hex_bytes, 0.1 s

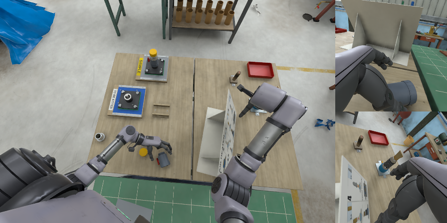R 367 606 251, -4 99 -13, 80 11 59, 96, tips 15 -12 123, 26 105 124, 5 106 125, -16 106 122, -40 102 103. L -35 848 69, 40 66 -64, -91 21 -35, 95, tips 15 8 124, 26 -101 125, 5 -102 125, -11 -40 66, -27 -38 60. Base. Camera 924, 0 93 36, 100 0 0

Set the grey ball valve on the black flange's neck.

800800800800800800000800800800800800800800800800800800800800800800800800800800800800039800800800800800800800800800800800800800800800800800800
